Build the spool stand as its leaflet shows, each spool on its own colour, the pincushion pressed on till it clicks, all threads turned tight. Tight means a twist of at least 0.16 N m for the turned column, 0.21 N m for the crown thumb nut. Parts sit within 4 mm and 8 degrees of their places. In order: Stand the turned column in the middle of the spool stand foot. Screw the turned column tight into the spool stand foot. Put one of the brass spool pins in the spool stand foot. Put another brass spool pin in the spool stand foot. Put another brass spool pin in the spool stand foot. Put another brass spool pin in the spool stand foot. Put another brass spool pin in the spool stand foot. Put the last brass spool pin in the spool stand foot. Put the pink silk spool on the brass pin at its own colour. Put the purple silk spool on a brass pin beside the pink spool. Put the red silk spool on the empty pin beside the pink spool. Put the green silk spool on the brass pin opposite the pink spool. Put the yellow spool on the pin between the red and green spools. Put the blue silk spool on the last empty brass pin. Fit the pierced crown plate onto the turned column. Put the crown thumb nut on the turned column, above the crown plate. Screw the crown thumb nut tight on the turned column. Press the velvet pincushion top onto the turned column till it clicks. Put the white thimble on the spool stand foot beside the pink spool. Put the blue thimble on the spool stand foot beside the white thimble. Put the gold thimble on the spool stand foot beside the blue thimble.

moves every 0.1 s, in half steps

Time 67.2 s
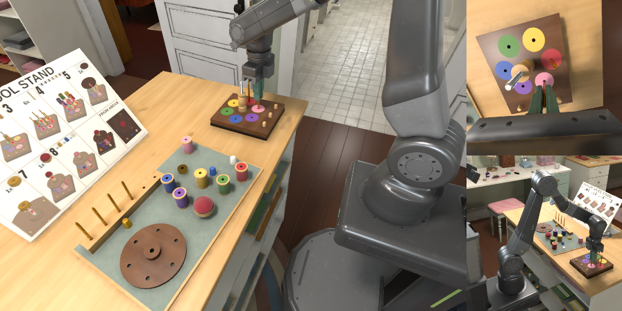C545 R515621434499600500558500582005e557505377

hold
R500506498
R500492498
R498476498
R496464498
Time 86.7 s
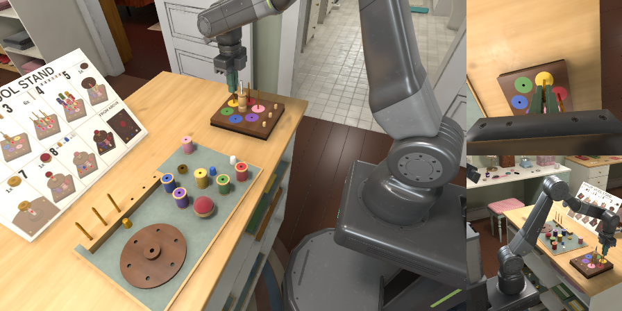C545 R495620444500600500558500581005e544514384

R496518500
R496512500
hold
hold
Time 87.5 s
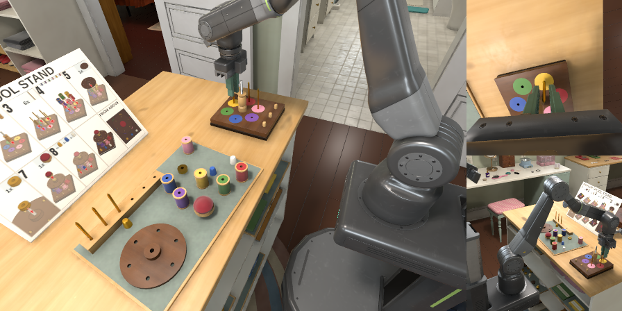C545 R495622444500600500557500582017e544514385

R496500500
R496484500
R496460498
R498432498
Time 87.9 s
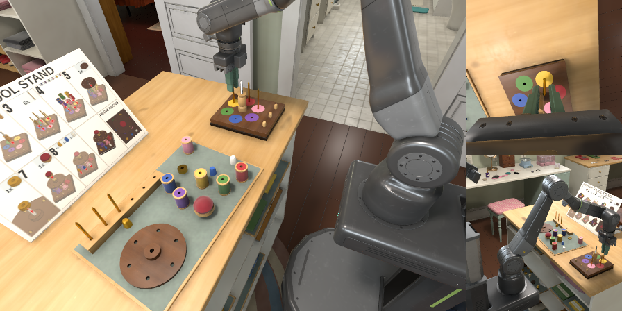C545 R495615444500600500557500582017e545513384

R494414496500500500505
R480420473
R461438445
R449470425
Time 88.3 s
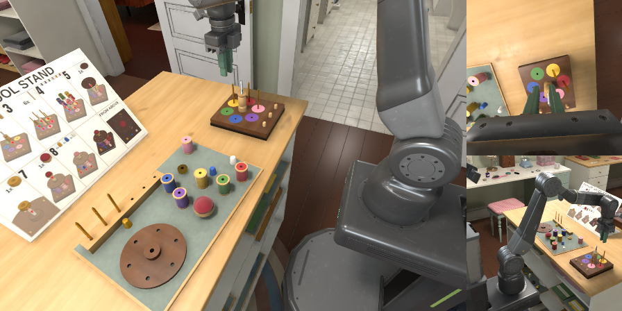C545 R490599436500600500557500582021e550509377

R441496416
R438508412
R438510410
R440510410
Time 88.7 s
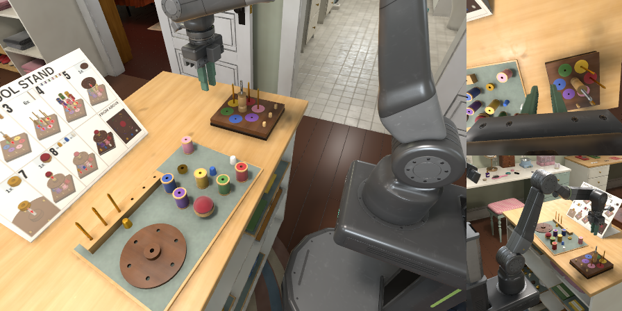C545 R478600417500600500558500582022e546508369

R440510410
R438510410
R438510410
R440508410
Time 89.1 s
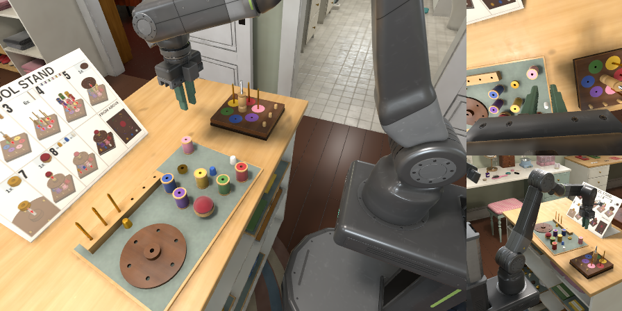C545 R465601397500600500558500582022e540510362

R440508410
R440510410
R438510410
R438510410
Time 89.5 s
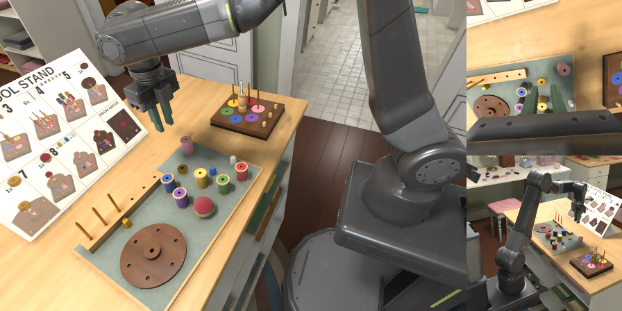C545 R452603377500600500558500582022e533514355

R438508410
R440510410
R440510410
R438510410
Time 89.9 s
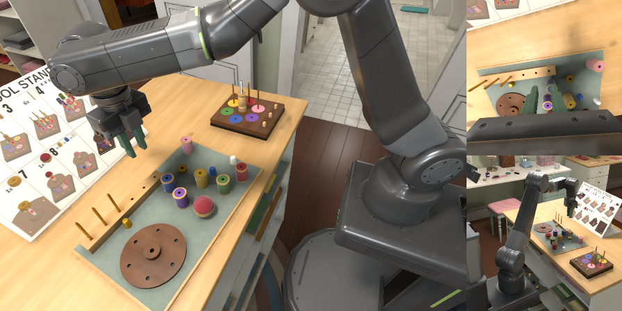C545 R440604358500600500558500582022e525520346

R438510410
R440514412
R445520420
R461528447
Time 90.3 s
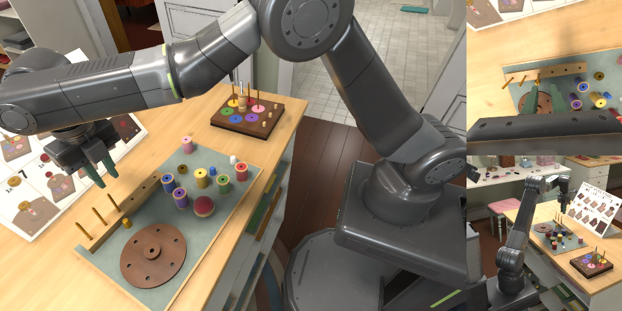C545 R429607340500600500557500582022e516529337

R480532475
R491522491
hold
hold
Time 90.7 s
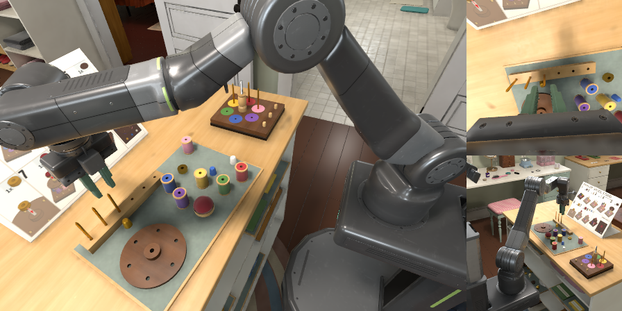C545 R427610338500600500557500582022e513532336

R496520500
R496538498
R494552498
R494554498
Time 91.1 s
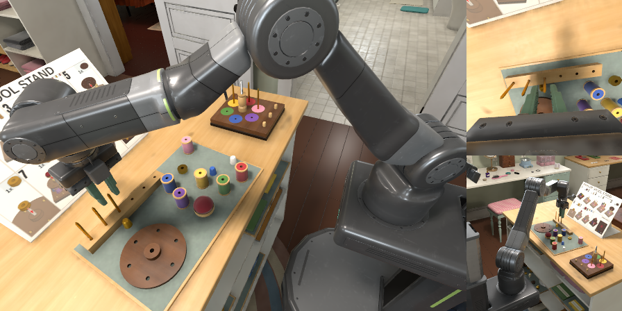C545 R427618338500600500557500582022e512533335

R496546500
R496532500
R496518500
hold
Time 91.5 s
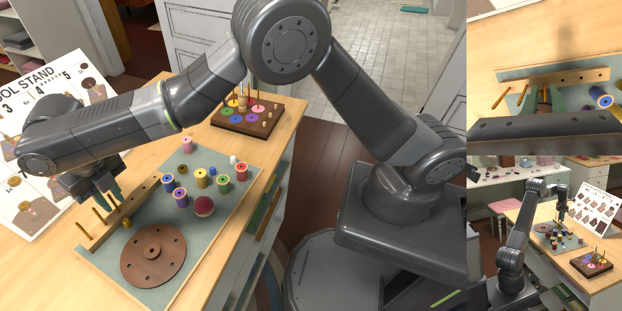C545 R427624338500600500557500582022e511535335

R496504500
R496504500500500500478
hold
hold
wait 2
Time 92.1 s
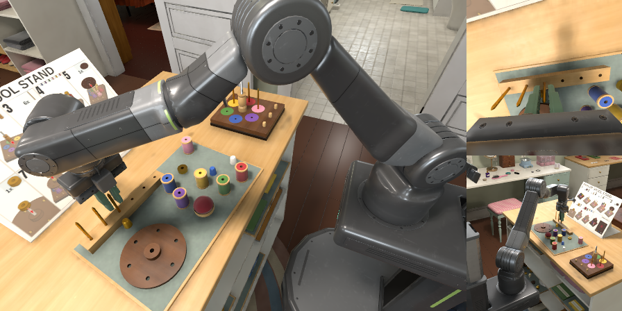C545 R427624338500600500557500582005e511535335

hold
R496500498
R496488498
R496472498
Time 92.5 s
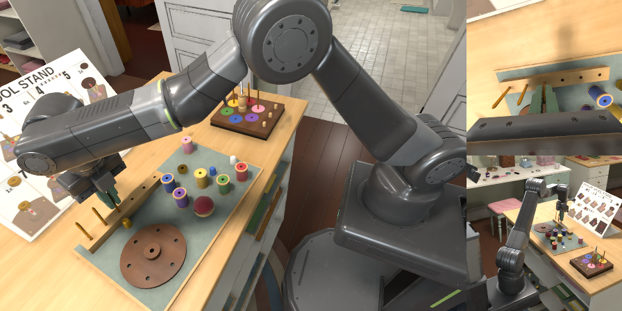C545 R427622338500600500557500582005e511535335

R496458500
R500450504
R521448523
R543456547
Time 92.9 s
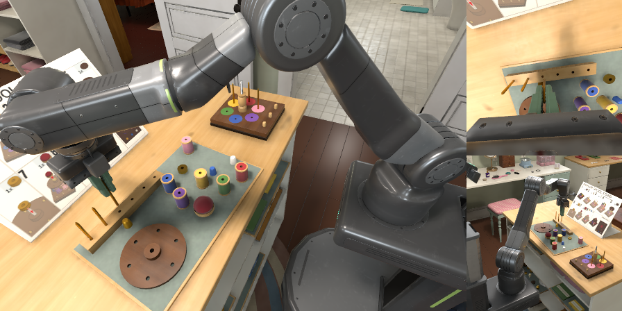C545 R429612340500600500557500582005e515530337

R560474564
R567496572
R569506575
R571506575
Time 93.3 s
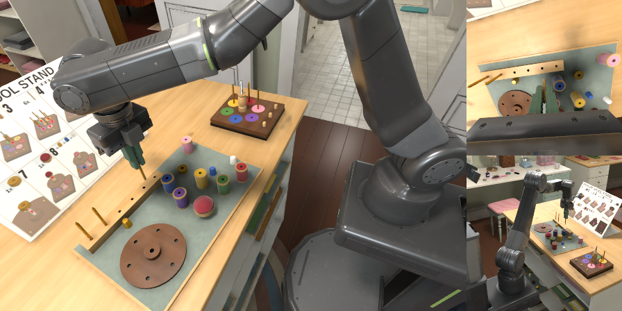C545 R444608356499600499557501582005e526519344

R571506575
R571506575
R571508575
R571508575
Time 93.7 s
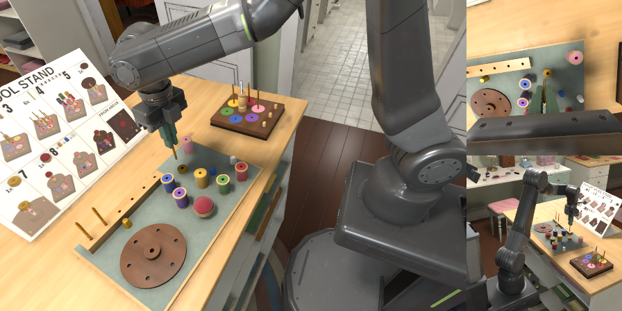C545 R460609372499600499557501582005e537511352

R571506575
R571506575502502498500
R571506575
R571506577
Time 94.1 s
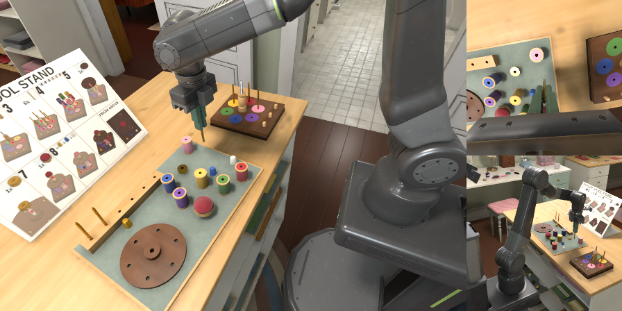C545 R477610389500600500558500581005e547506358

R571506577
R571506575
R571506575
R571508575
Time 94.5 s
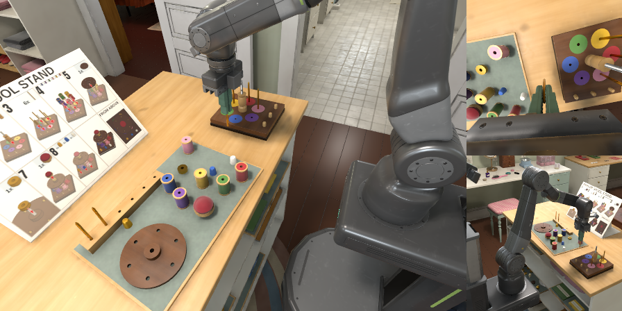C545 R493611406500600500558500581005e555504363

R569506573
R564506568
R549506551
R530504534
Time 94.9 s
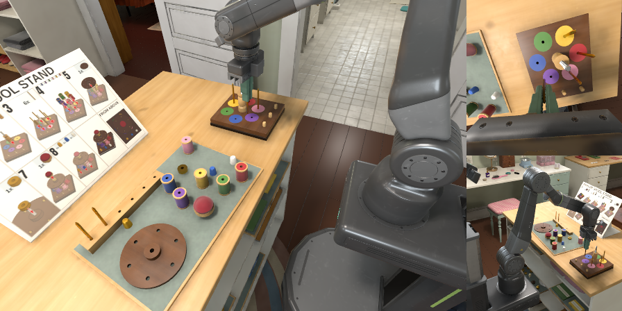C545 R507612420500600500558500581005e560502368

R513502517
hold
hold
hold
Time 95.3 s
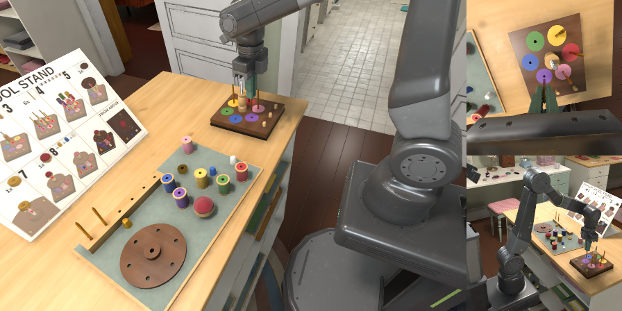C545 R509612423500600500558500581005e561502368

R498516498
R498526498
R498528498
R496522500
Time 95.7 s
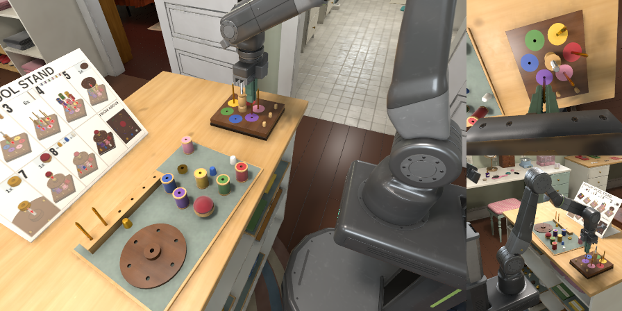C545 R509615422500600500558500581005e559503369

R496520500
R498520500
R498518498
R498518498
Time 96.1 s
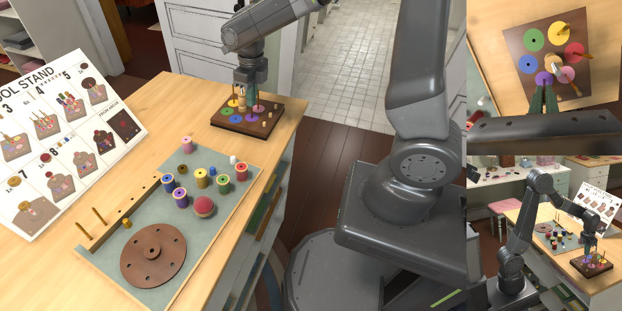C545 R509619422500600500558500581005e558504370

R496518500
R496518500
hold
hold
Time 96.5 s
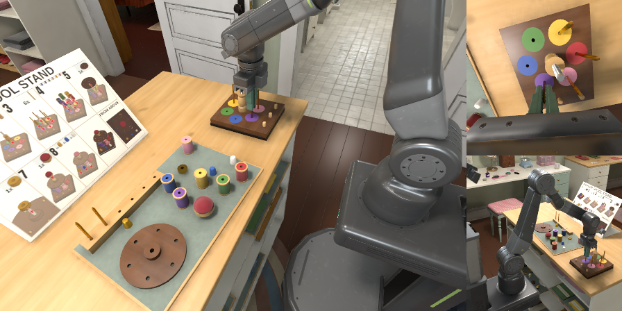C545 R509622422500600500558500581005e556505371

hold
R498504498500500500512
hold
hold
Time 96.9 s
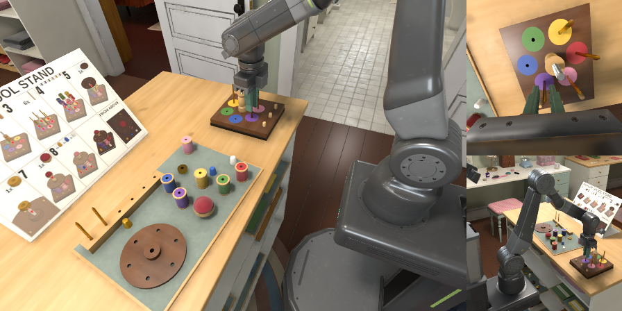C545 R509622422500600500558500581017e556505371

R496502500
R496490500
R496472500
R498446500
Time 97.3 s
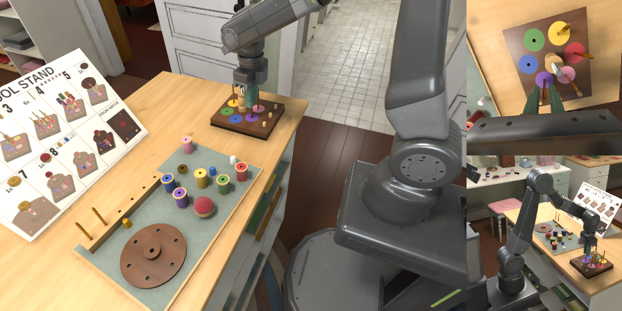C545 R509617422500600500558500581017e558504370

R498418500
R485412485500500500505
R462428464
R440458442
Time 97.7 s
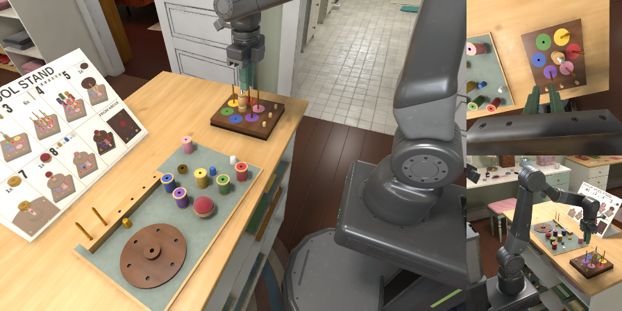C545 R505600417499600501558500581019e565501364

R426486429
R423504423
R423510421
R423510421
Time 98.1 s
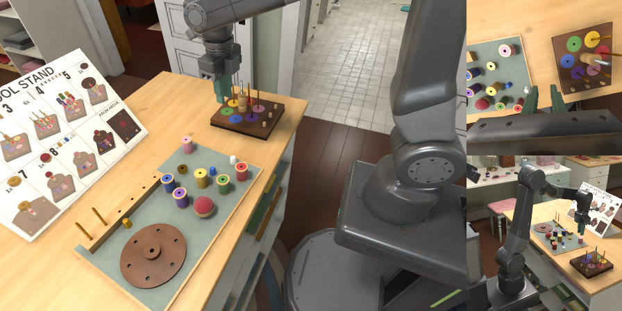C545 R487600398500600501558499581022e557502359

R423510421
R423510423
R423510423
R421510421
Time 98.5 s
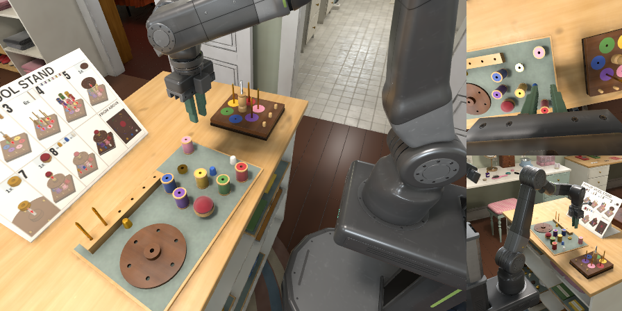C545 R473601383500600501558499581022e550505356

R421510421
R423510421
R423508421
R423508421
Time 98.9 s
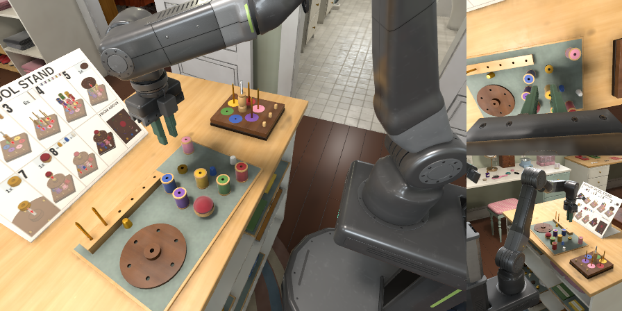C545 R456602366500600501558499581022e538511350

R423510423
R421510423
R421510421
R423510421
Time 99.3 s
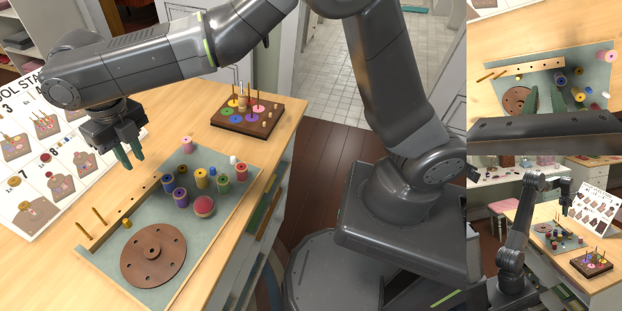C545 R440604349500600501558499581022e526519342

R423510421
R423512423
R425516425
R440524442
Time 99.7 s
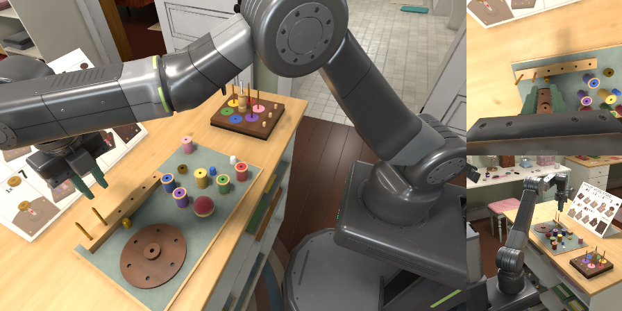C545 R425606332500600501558500581022e514532334

R462532466
R483528487
R492516495
hold
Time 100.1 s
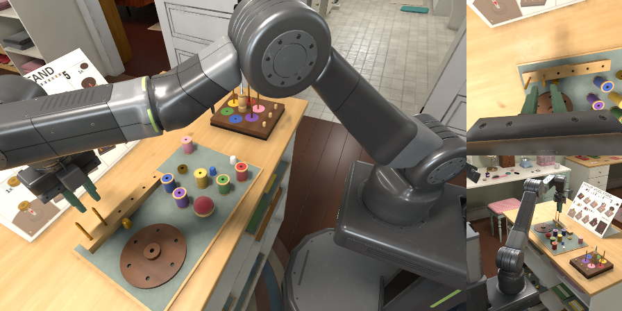C545 R422610330500600500558500581022e510537331

hold
hold
R496520498
R496536498
R494550498
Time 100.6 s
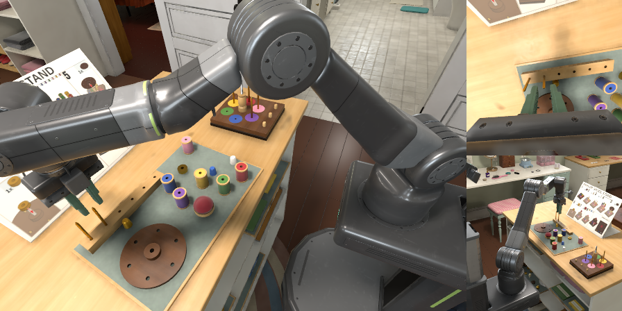C545 R422614329500600500558500581022e509538331

R494554498
R496546500
R496532500
R496518500
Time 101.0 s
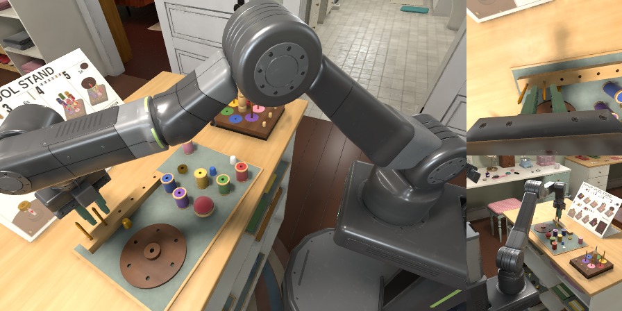C545 R422623330500600500558500581022e508540331

hold
hold
R496504498500500498478
hold
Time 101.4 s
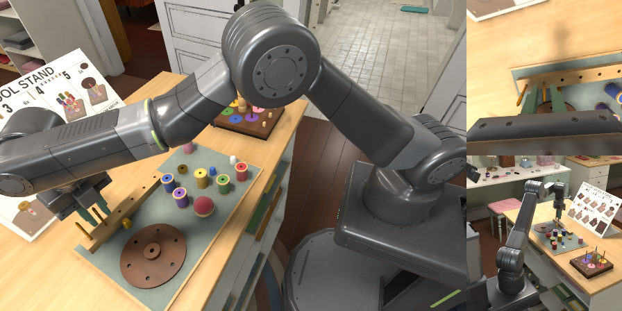C545 R422624329500600500558500581022e507540331

hold
hold
hold
hold
R494494500
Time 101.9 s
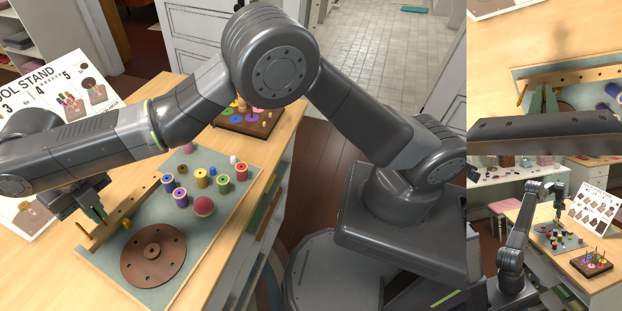C545 R422624329500600500558499581005e507541331

R494480500
R496466500
R496456500
R505450512
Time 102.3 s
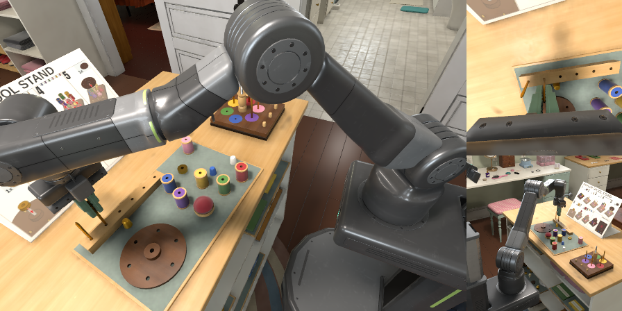C545 R422616330500600500558500581005e508539331

R520448537
R536458562
R547480577
R553496584
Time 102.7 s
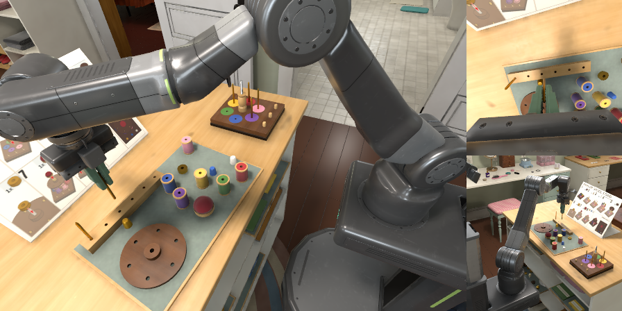C545 R430607342500600500558500581005e516529338

R553502586
R553502586
R553502586
R554502588
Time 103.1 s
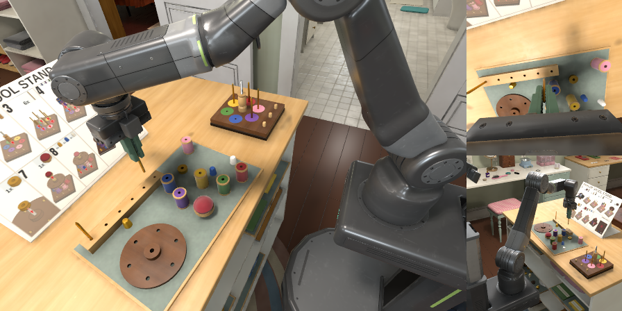C545 R442607361500600500558500581005e525520347

R554502588
R553502586
R553502586
R553502588
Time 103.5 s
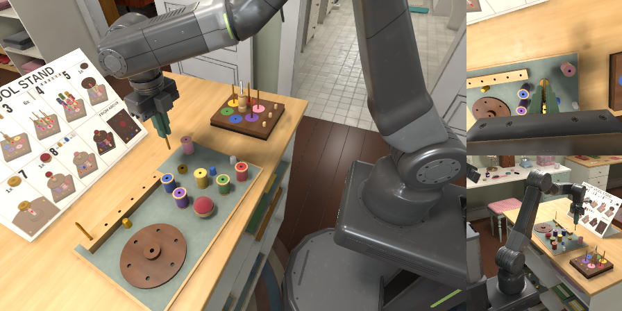C545 R455607380500600500558500581005e533514355

R554502588
R555502586
R555502586
R555502586
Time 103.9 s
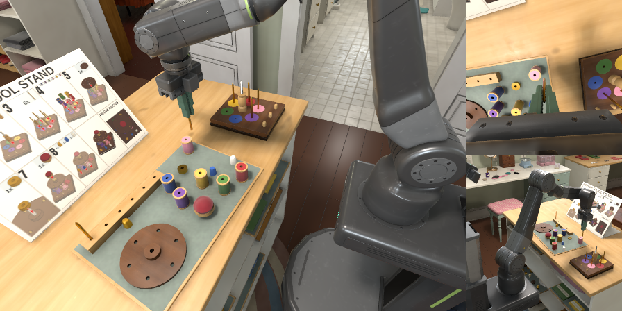C545 R467607399500600500558500581005e539511362

R553502588
R553502588
R553502586
R553506584
